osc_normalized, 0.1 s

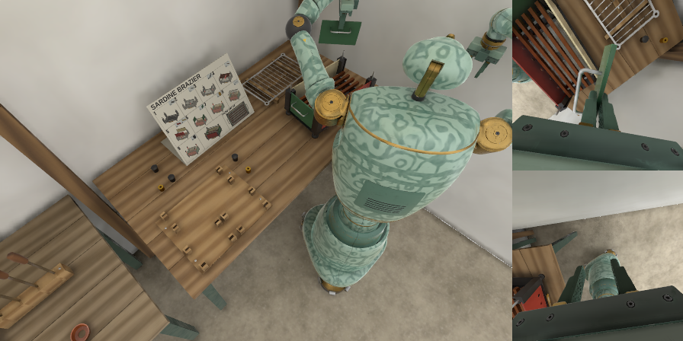R 479 -257 1069, 0 0 -100, -39 -92 0, 44. L 568 269 1132, 2 1 -100, 99 15 2, 6. Base. Camera -658 256 1912, 49 17 -85, 28 -96 -4

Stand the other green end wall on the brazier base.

[0.000, 0.000, 0.000, 0.000, 0.000, 0.000, 0.20, 0.039, -0.039, -0.006, -0.001, -0.011, 0.183, 1.00, 0.000, 0.000, 0.000]
